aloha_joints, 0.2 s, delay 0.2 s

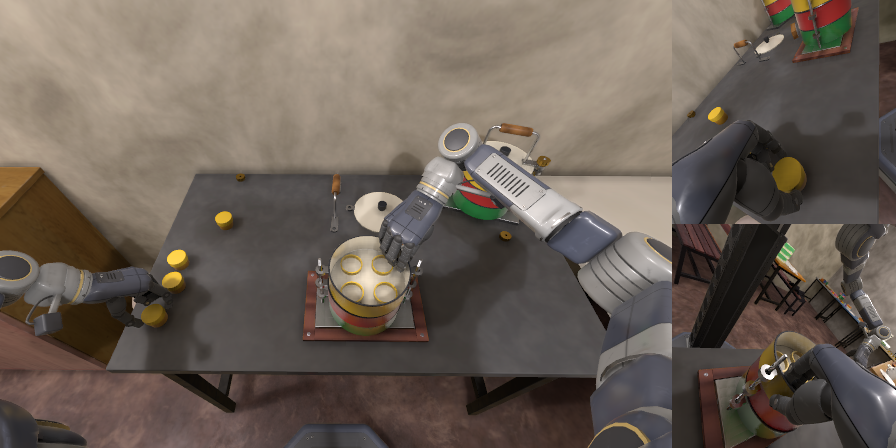R joints 34 71 -79 65 115 -104 -101, 438 -128 909, -15 13 -98, -71 67 20, 0, tips 19 39 125, 21 56 127, 4 50 124, -12 48 121, -26 50 109. L joints 93 71 -103 84 111 -64 -64, 374 381 812, -14 -12 -98, -66 75 0, 28, tips 15 -17 124, 15 -76 125, 6 -44 74, -10 -40 66, -22 -39 60. Torso joints 559. Base. Head 0 50. Camera 110 1 1415, 64 0 -77, 0 -100 0
[1.632, 1.235, -1.805, 1.465, 1.931, -1.120, -1.115, 0.29, 0.015, -0.017, 0.124, 0.015, -0.076, 0.125, 0.006, -0.044, 0.074, -0.010, -0.040, 0.066, -0.022, -0.039, 0.060, 0.587, 1.234, -1.376, 1.127, 2.009, -1.823, -1.758, 0.00, 0.019, 0.039, 0.125, 0.021, 0.056, 0.127, 0.004, 0.050, 0.124, -0.012, 0.048, 0.121, -0.026, 0.050, 0.109, 0.559, 0.000, 0.000, 0.000, 0.002, 0.871]

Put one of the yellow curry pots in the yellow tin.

[1.632, 1.236, -1.805, 1.465, 1.931, -1.120, -1.114, 0.23, 0.015, -0.019, 0.124, 0.015, -0.071, 0.125, 0.006, -0.044, 0.074, -0.010, -0.040, 0.066, -0.021, -0.039, 0.060, 0.587, 1.233, -1.375, 1.125, 2.010, -1.824, -1.760, 0.21, 0.015, 0.027, 0.124, 0.021, 0.067, 0.125, 0.004, 0.063, 0.125, -0.012, 0.060, 0.121, -0.028, 0.062, 0.109, 0.559, 0.000, 0.000, 0.000, 0.001, 0.871]
